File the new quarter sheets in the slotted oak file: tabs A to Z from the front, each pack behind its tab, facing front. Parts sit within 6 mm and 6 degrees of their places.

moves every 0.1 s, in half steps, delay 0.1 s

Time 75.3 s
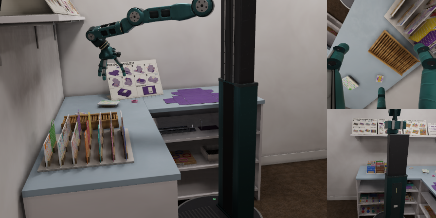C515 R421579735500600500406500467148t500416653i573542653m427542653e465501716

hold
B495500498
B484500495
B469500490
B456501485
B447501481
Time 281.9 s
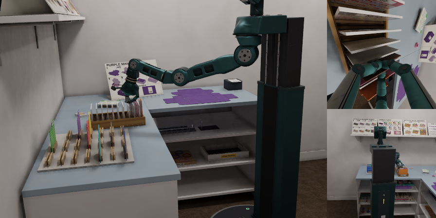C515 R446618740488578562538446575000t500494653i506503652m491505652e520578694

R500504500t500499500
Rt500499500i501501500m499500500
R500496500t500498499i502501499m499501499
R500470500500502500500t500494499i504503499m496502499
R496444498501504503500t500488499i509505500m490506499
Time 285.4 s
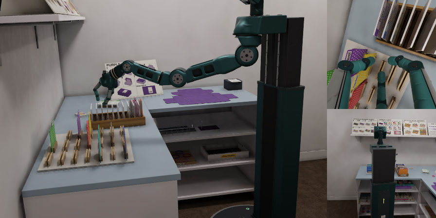C515 R414608704461591518592539499034t500475652i522513652m478513652e516576681

B534501516
B546501522
R490508493 B554501525
B559501527
B560502529
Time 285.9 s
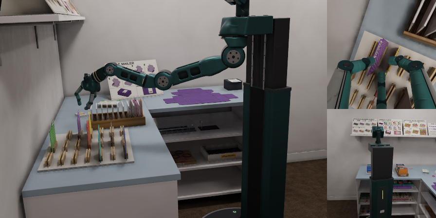C515 R391608681460591515592539506034t500475652i522513652m478513652e498576668

B558502528
B552501524
B542501518
R504496505 B530501514
B516500507
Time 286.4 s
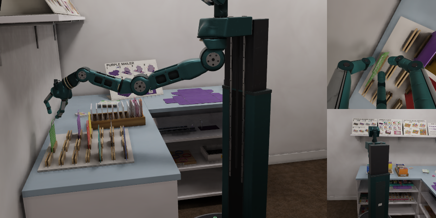C515 R365609649460591512591539515034t500475652i522513652m478513652e472576645

hold
hold
hold
hold
hold
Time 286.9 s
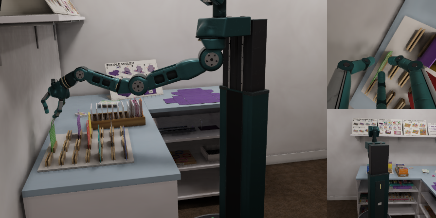C515 R364607648459591511591539515034t500475652i522513652m478513652e468576642

hold
hold
hold
R503522499t500504500i496498500m504498500
R504546497
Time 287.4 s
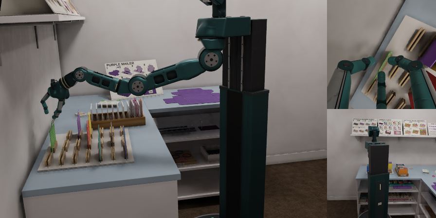C515 R364608647459590511591539515034t500475652i522512652m478513652e468576642

R504550497t500504500i496498500m504498500
R498536499t500504500i496498500m504498500
R498524499t500504500i496498500m504498500
R498514499t500504500i496498500m504498500
R498508499t500504500i496497500m504498500
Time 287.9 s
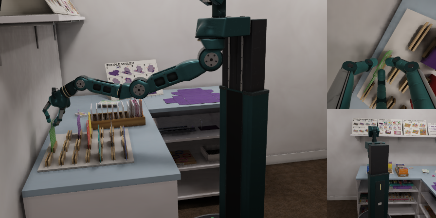C515 R364618647459591511591539515020t500482652i516509652m484509652e470580642

R498504499t500504500i496497500m504498500
Rt500504500i496497500m504497500
Rt500504500i495497500m504497500
Rt500504500i495497500m505497500
Rt500499500i495497500m505497500
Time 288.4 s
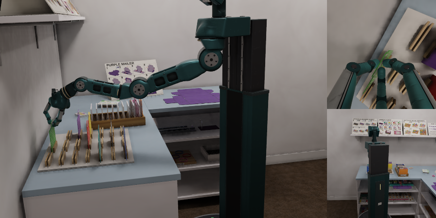C515 R364619647459591511591539515009t500487653i510506653m488507653e469580642

Ri495497500m506496499
Rt500502499i498499499
Rt500513494i488493491m514492490
Rt500523488i476486480m525486480
Rt500530481i470482471m532481470
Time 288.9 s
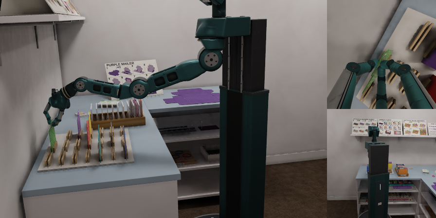C515 R364619647459591511591539515002t500486653i505503652m493504653e469580642

R500494500
R498478499i471483473
R496454500t500528482m530483473
R496424498
R498402499
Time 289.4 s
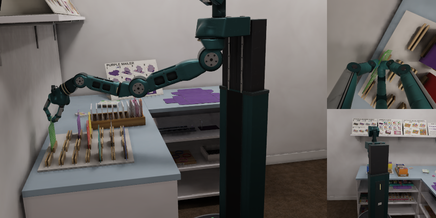C515 R364613647460591511591538515000t500487653i504502651m494503651e469578642

R500392500t500524484
R503394504
R508406524502500496500
R512426549501502494500
R521454577500504491500
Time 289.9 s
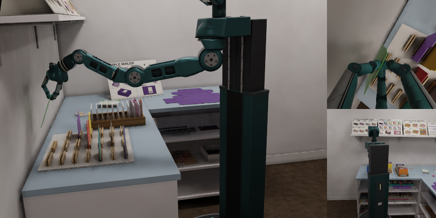C515 R365586650460591512591538515000t500490651i504502651m494503651e466566643

R529482595501504489500
R534490602504504488500
R535490600504504488500
R540488596502504488500
R544490596502502488500
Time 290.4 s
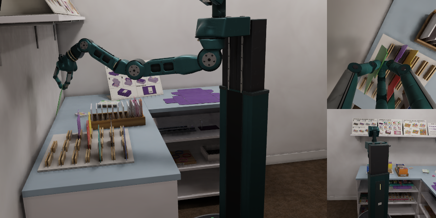C515 R374581676470594515595528512000t500490651i504502651m494503651e466560656

R549492596501502489500
R552492595501502489500
R553494592501500489500
R557496589501500489500
R561496586501500489500
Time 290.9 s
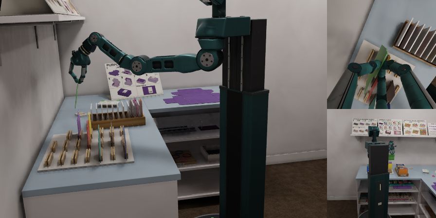C515 R388579702480597517598518511000t500490651i504502651m494503651e470558671

R564498584501500489500
R567500583500498491500
R568502581500498491500
R572502579500498491500
R575502576500498491500
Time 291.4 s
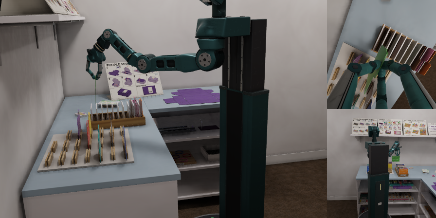C515 R406579725488598517599510513000t500490651i504502651m494503651e477558685

R577504572500496491500
R578506571500496491500
R582508568501496494500
R582508564501494494500
R572506552499494493500
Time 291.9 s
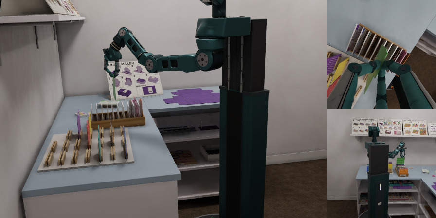C515 R428581744494598517599503516000t500490651i504502651m494503651e487560698

R556500539
R533500520499498497500
R509500505
R500500500501500498500
hold
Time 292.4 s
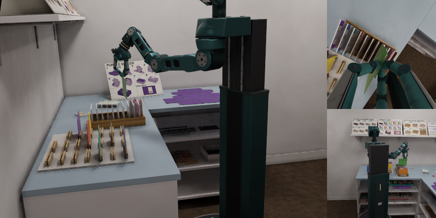C515 R438581751497599517598500519000t500490651i504502651m494503651e493561704

R501504498500502500500
R501528498500508500500
R502556496500514500500
R501580498500512500500
R500588500
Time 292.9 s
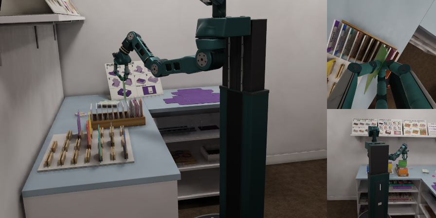C515 R438589751498598517599500512000t500490651i504502651m494503651e494567702

R500586500
R500576500
R501556498
R501538498
R500530500
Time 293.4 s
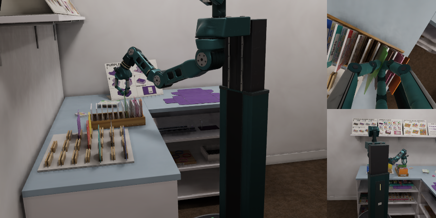C515 R438609751498598517599500511000t500490651i504502651m494503651e496581699

R500530500
R500530500
R500526500
hold
R500504500
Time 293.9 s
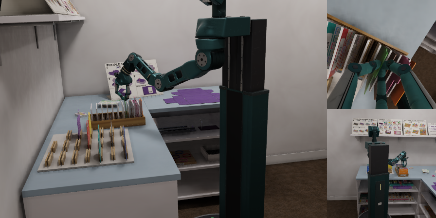C515 R438617751498598517599500511000t500490651i504502651m494503651e497585698

hold
hold
R501502498t500519489i477487482m524486481
Rt500507497i492495495m509495495
R500504500t500499500i501500500m499500500
R500504500t500499500
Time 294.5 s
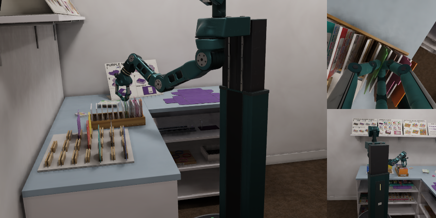C515 R438617751498598517599500511000t500490652i504503651m494504652e498586698

Rt500499499i501501499m499501499
R500496500t500499499i501501499m499501499
R498474499t500495499i506503500m495503499
R495450493t500487500i512507501m490506500
R476448469500498500500t500486501i514508502m488507501
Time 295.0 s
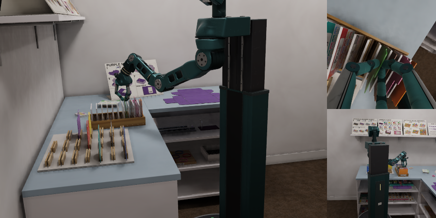C515 R438616751498598517599500511006t500486651i507504651m490506651e497585698

R453460443501498498500t500492501
R442474426t500499501
R438486420499498497500t500501500
R442492417i501501500
R445492416
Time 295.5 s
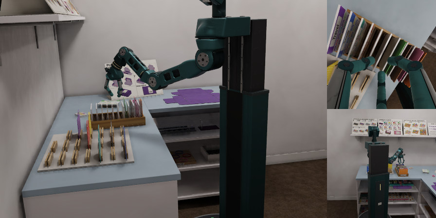C515 R426606736499598517599499513033t500475653i521512653m479512652e489581691

R448496414500498500500
R452498411
R455502410
R457502410500498500500
R460506409
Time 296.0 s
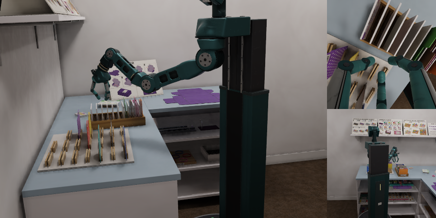C515 R412605712499598518599498514034t500475652i522512653m478512652e480582678

R463508408
R466508405499498502500
R470508407
R477508420501498503500
R484506440
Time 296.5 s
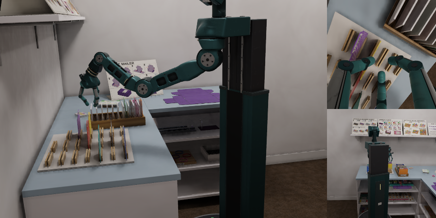C515 R403607687498599517599499516034t500475652i522512653m478512652e475584663

R492504469
hold
R500500500
hold
R501504498t500502500i497498500m502499500
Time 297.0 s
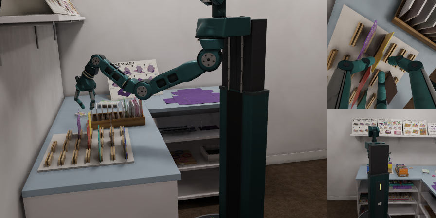C515 R400608679498598518599500516034t500475652i522512653m478512652e474585658

R504518500t500504500i495497500m504498500
R505534503t500504500
R503536504t500504500i495497500m504497500
R500532500t500504500i495497500m504497500
R496522498t500504500i495497500m504497500
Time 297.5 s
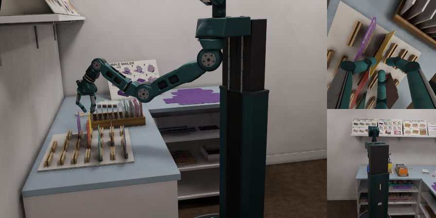C515 R401614679498598518599499516024t500479652i517510653m482510652e476589658

R496514498t500504500i495497500m505497500
R498506499t500504500i495497500m505497500
R500504500t500504501i495497500m505497500
Rt500504500i495497499m505497499
Rt500505500i495497500m505497500
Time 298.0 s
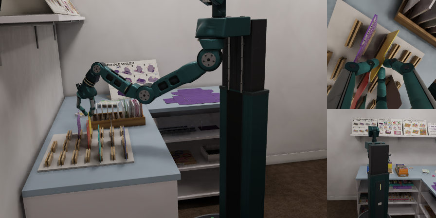C515 R400618679498598518599500516009t500485652i510506653m489506653e476590658

Rt500506500i496497500m505497500
Rt500501500i499500500
Rt500506497i492495495m507496496
Rt500516490i479488484m519489485
Rt500525484i469482473m529483474
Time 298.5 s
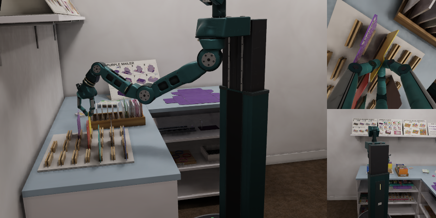C515 R400618679498598518599500516001t500489653i507504653m493504653e476590658

Rt500526482i468481470m531482471
hold
R500496500
R500480500m530483473
R500458500
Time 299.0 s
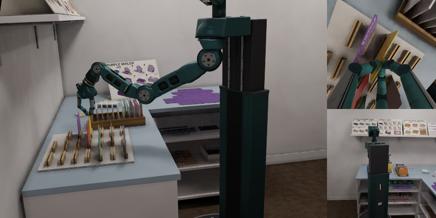C515 R400617679498598518599499516000t500491651i505503652m495503651e476590658

R500430500
R500410500
R500398500
R501398503
R507404517
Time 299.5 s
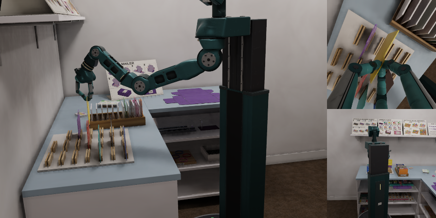C515 R400595679497598518599500516000t500491651i505503652m495503651e472579659

R514416537
R523444564498500499500
R531472587
R540488596499498497500
R543492595
